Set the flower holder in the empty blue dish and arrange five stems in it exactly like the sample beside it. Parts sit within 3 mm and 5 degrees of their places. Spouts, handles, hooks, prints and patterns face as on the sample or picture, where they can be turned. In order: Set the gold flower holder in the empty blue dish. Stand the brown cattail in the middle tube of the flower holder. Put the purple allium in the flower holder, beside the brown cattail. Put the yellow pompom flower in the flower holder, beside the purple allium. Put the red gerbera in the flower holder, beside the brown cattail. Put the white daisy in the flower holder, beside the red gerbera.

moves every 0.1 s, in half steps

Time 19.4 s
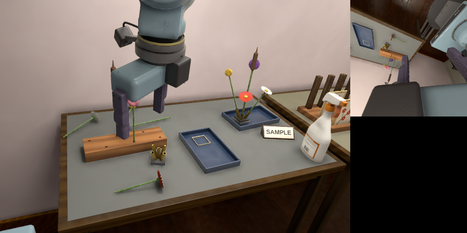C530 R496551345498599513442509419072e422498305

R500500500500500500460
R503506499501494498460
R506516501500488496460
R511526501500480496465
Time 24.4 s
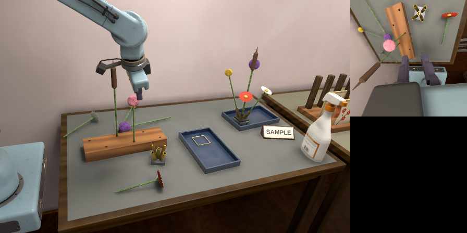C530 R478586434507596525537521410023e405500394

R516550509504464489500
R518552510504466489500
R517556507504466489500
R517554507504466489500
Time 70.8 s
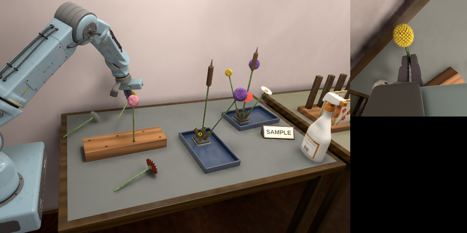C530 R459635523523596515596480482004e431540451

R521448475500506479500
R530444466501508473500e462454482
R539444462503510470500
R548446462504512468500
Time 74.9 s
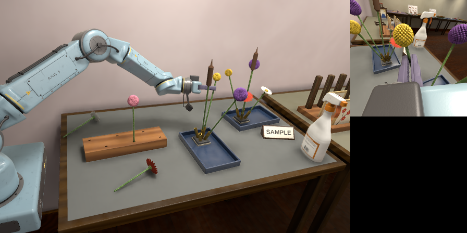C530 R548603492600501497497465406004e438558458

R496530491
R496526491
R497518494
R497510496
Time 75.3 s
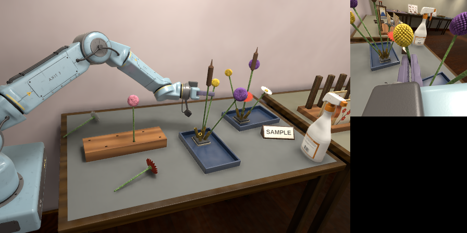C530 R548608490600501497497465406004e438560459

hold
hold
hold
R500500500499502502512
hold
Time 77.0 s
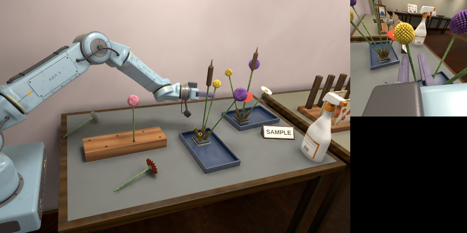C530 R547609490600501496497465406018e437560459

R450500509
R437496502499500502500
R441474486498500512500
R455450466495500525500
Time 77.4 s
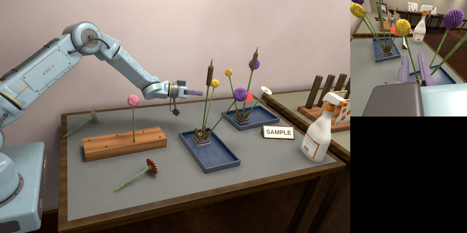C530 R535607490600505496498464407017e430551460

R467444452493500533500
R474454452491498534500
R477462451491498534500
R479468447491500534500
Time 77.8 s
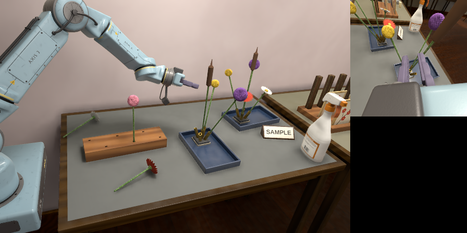C530 R528596479596529496508459409018e425531446

R477474446491498536500
R476478444491498536500
R474486443491498536500
R473494442490498535500
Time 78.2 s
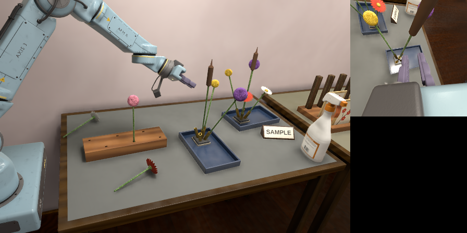C530 R523592468585553495521458412018e423519432

R470502438491496534500
R468508437492496535500
R467518436494496536500
R465526435494496536500
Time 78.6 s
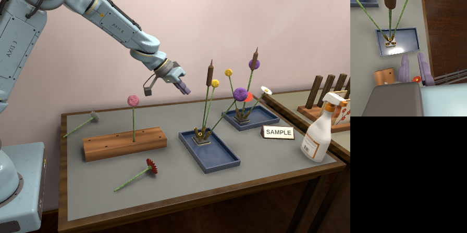C530 R516593454569572493534460415018e423513418

R460534435494496536500
R457542433494496536500
R456550435495496534500
R454556438496494532500
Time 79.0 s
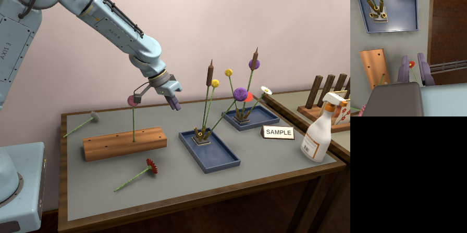C530 R507602440548587492546467417018e426511407

R453562440498494533500
R452564442501496532500
R451568448501496532500
R451568452501494532500
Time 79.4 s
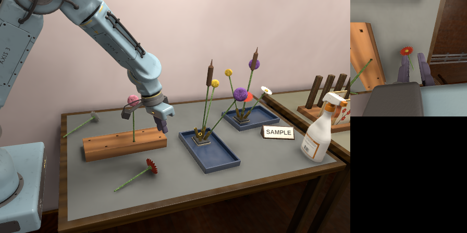C530 R496616427526596493555479419018e431512399

R449570456502494533500
R449568460503494531500
R452566467505494528500
R458564472505494523500
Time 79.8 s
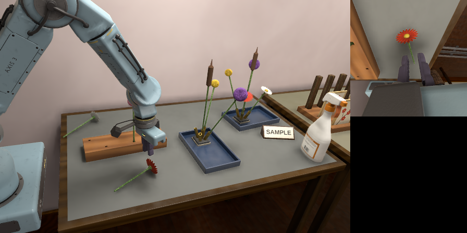C530 R485631419504600496562495422018e440517392

R469556481502496517500
R482542492500498509500
R492522498
hold
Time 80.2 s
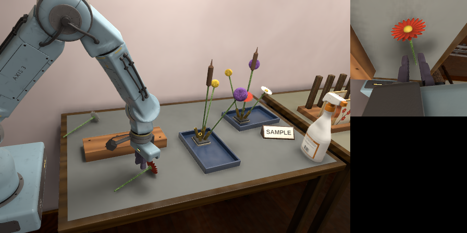C530 R481641416495600497564501423018e446521391

hold
hold
hold
R500520500
R501540498
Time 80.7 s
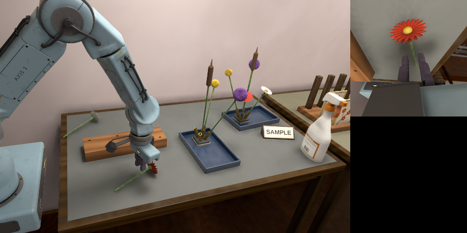C530 R480644416496600497564501423018e447522391

R502546496
R500540496
R500528496
R502518496
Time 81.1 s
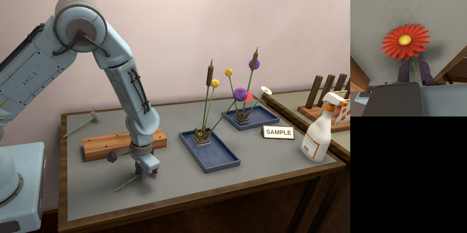C530 R481651415496600497564501423018e452527394

R502508496
hold
R500500500
hold
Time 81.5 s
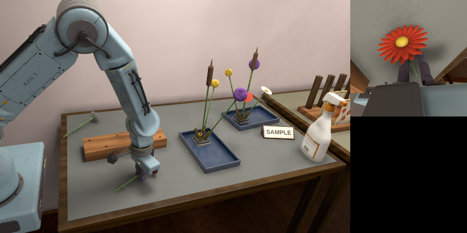C530 R481652415496600497564501423018e453528394

R500500500500500500489
hold
hold
hold
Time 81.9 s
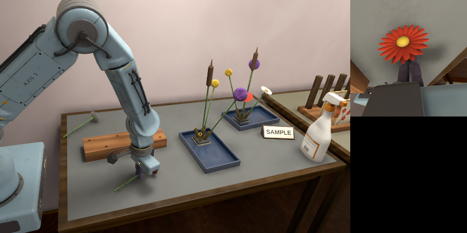C530 R481652415496600497564501423005e453528394

hold
hold
R500478500
R500452500e475472475
R500432500e462462470
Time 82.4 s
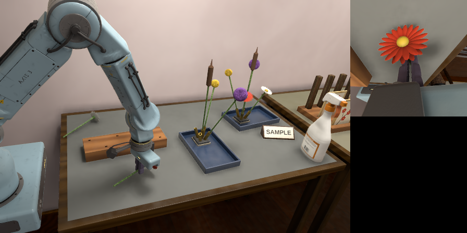C530 R481645415496600497564501423005e450525391

R500428500
R499454502
R500486500
hold
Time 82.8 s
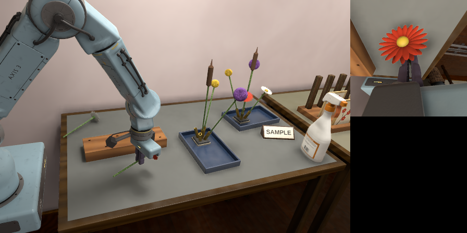C530 R481637415496600497564501423005e444519388

hold
R504494514506498494500
R510490528511496488500
R514490537517494482500
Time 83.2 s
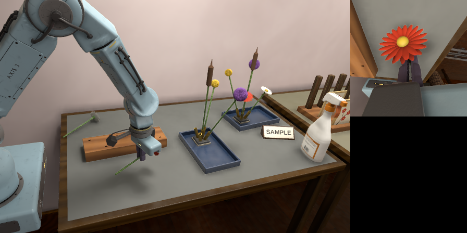C530 R482635419502600503566501425004e443519388

R518492542519492478500
R521492546521490475500
R521490548519488474500
R526490548517488473500
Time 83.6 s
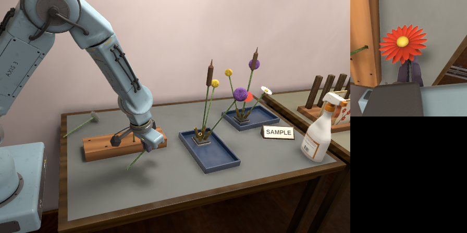C530 R487633429520596518571498430004e441517390

R528488552518488471500
R532488554518486471500
R534486555515484472500
R536484554515484472500
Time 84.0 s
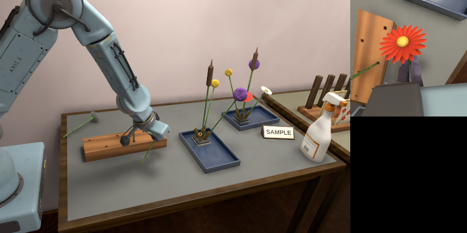C530 R494631441536587532578491438004e440517397

R536484554517484473500
R536482554516482475500
R538482555516480475500
R537480552517480477500
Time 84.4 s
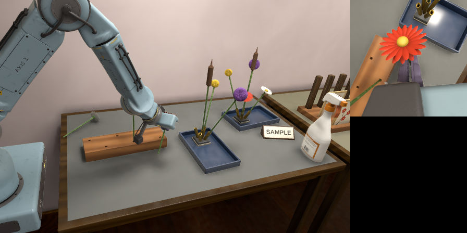C530 R502627453546574548583482448004e442519402

R538480551519480478500
R537478550520480479500
R534476551520478479500
R535476549520478479500
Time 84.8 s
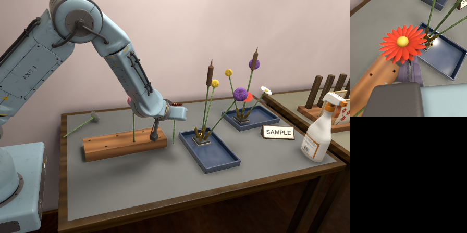C530 R510622464547559566588475459004e448525401

R532476545520480479500
R529476543522480480500
R527476542522482480500
R527476538522484480500
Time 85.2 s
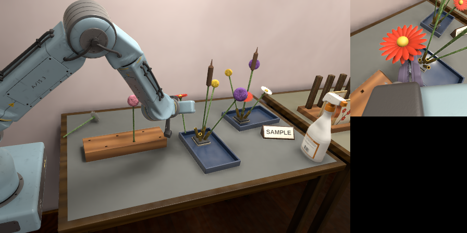C530 R517617473544540580589468467004e456531398

R525476537521486482500
R524482531519488486500
R519488528513492489500
R511494517507496495500
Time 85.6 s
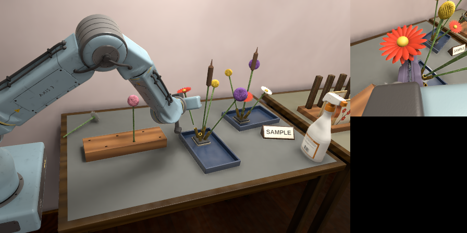C530 R521613480541526587588463470004e461538397

hold
R501500498
hold
hold
R503510499
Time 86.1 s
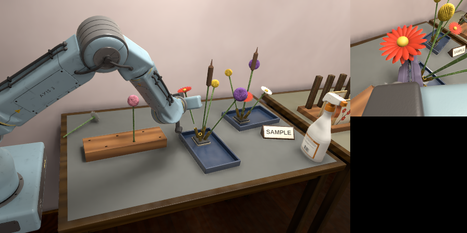C530 R522613480541525588588463470004e462539397

R506518497
R508520498
R506516497501500498500
R505516498
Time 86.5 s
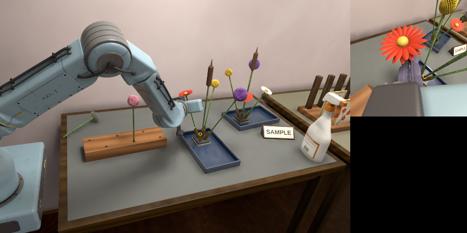C530 R523617479541525588588463470004e464542397

R506516497
R506518497
R507522495
R509528496
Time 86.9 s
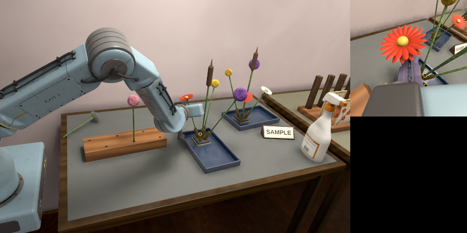C530 R524621479541525588588462470004e466546397

R512530495
R511526497
R506518497
R503508499
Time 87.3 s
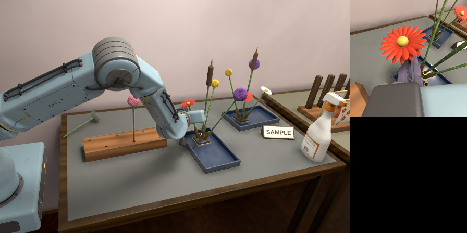C530 R526626478541525588588462470004e469550397

hold
hold
R500502500500500500512
hold
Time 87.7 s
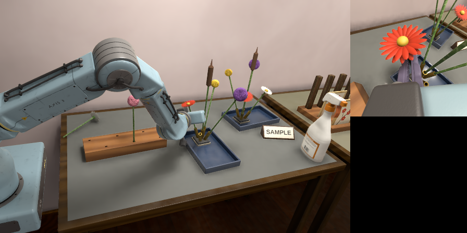C530 R526627478541525588588462470008e469550397

hold
hold
hold
hold
R492498489
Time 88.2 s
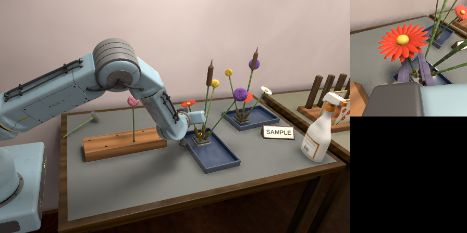C530 R526627478541525588588462470018e469551397

R482494474
R472488455
R467480443497500501500e478458470
R461458438492502502500e458432472
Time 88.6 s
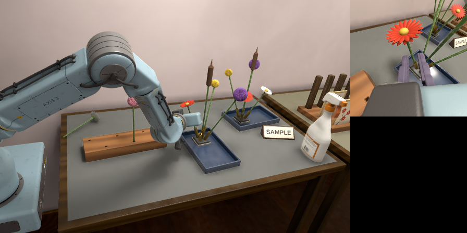C530 R521624469541526587588462470018e466544391

R456438446486504504500
R452428458479508509500
R452430471474510511500
R449436486471512511500
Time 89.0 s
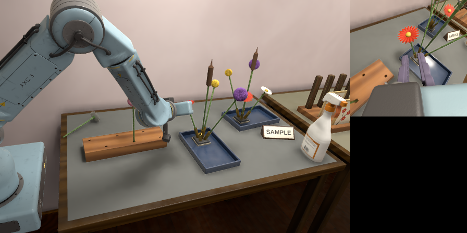C530 R511610459544540580588463470018e449524389

R449446493472516514500
R444452501469518515500
R441462508469518515500
R436474517472518514500
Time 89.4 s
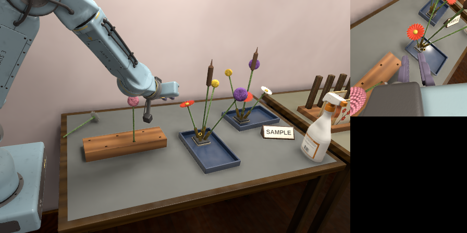C530 R499600459548560564588466466018e429510394

R431484522473520515500
R431496526475520516500
R426506530476518519500
R425516537476518519500
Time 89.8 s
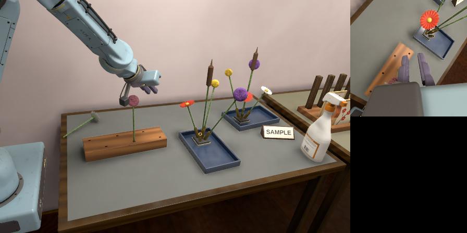C530 R484598465547576544586470460018e415504401

R423522540478518520500
R422530542479516522500
R426536539480516523500
R427542542480514523500e516518541
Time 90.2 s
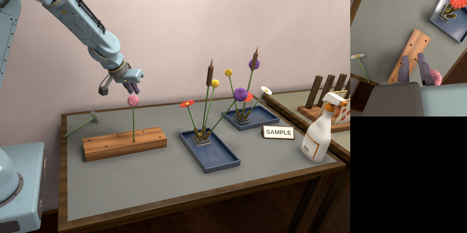C530 R467604474538589525585477453018e411505411

R424544543480512523500
R428548540481510526500
R427550542481510526500
R428550540481510526500
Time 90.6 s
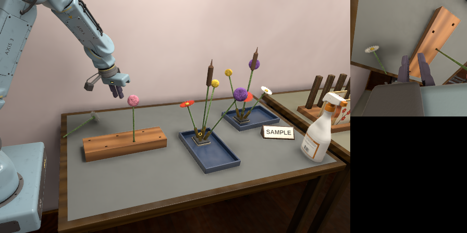C530 R451615483522597509584485448018e416511422

R430550537481508526500
R432550533478508527500
R434550530478508527500
R432550529478506527500
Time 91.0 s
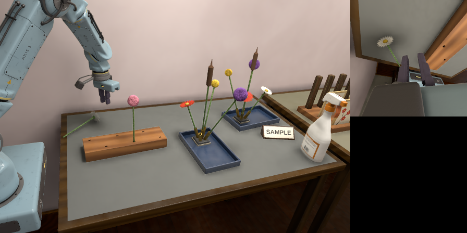C530 R436625490502600493583494444018e421520434

R435550526477504526500
R439550524479504522500
R443548517480504519500
R455544507485502515500
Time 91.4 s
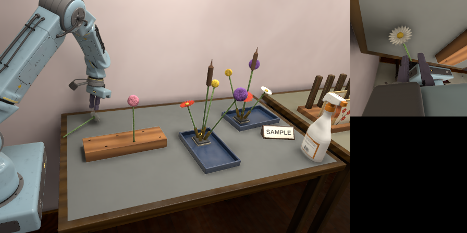C530 R422636495485596477582499442018e425532447

R471538502492500510500
R487520499
hold
R500500500500500500500
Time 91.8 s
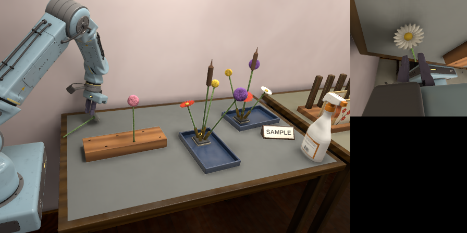C530 R418641496481594473582500442018e426536451

hold
R500502500
R497518494
R492536489
R493542487
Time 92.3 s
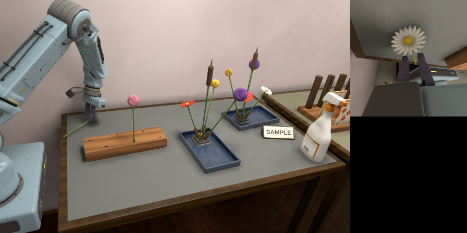C530 R417647494481594473582500442018e426538452

R495538488
R499528490
R501518494
R500508496
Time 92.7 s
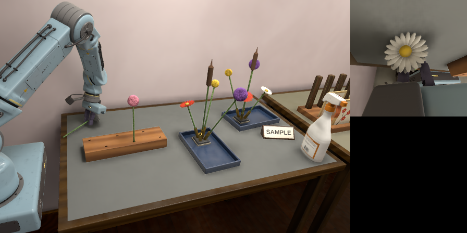C530 R417652492481594473582500442018e427541454

hold
hold
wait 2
R500500500500500500489
hold
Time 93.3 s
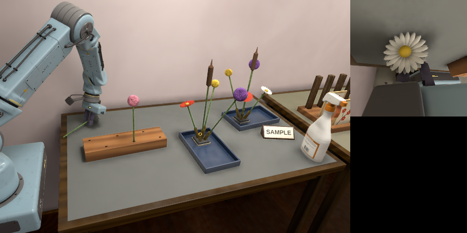C530 R417652492481594473581500442015e427541454

hold
hold
hold
hold
R500476500
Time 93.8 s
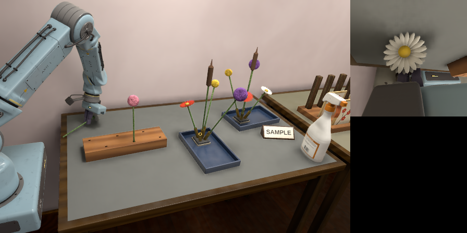C530 R417652492481594473581500442004e427541454

R500452500
R500432500
R502428501
R500452500
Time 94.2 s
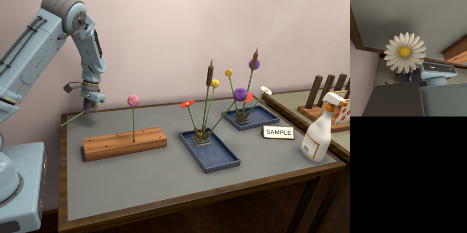C530 R417637492481595474581500442004e424533448

R500486500
hold
hold
R512486486503500495500
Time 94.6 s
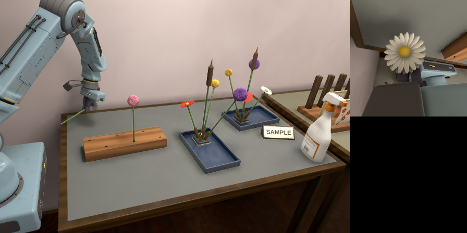C530 R417637492481595474582500442004e424532447

R524470472506502489500
R534458459511502481500
R541454454513502475500
R547450448517504473500
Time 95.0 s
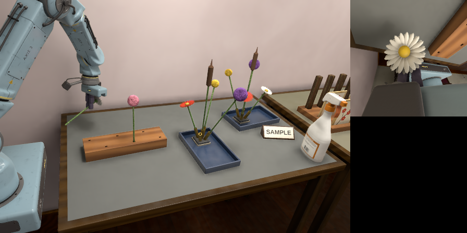C530 R425627483496598482580493440004e419521437

R549448445520504472500
R550446446520504472500
R550444446521506475500
R553442445522506476500
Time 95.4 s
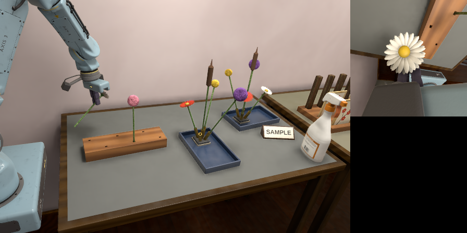C530 R436615471515599498575487436004e409508420

R556440444522504476500
R559442446522506476500
R561444447524506477500
R564444451524506477500
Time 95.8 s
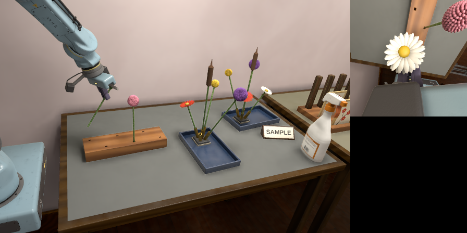C530 R449603459533593514570486430004e399501403

R567446452526508478500
R572452455525508479500
R573456458527510480500
R577462464528510479500
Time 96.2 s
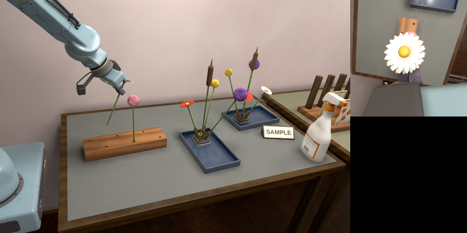C530 R465592449548583529563490423004e392498394

R578468470528510479500
R572480478523508483500
R561486484521508486500
R557490488518508487500
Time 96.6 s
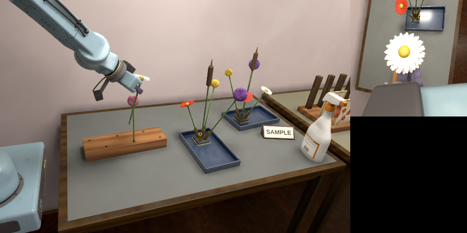C530 R480588445560570539558497418004e395498393

R568494492522510485500
R583500493526510482500
R591510497528510481500
R589516503529510480500
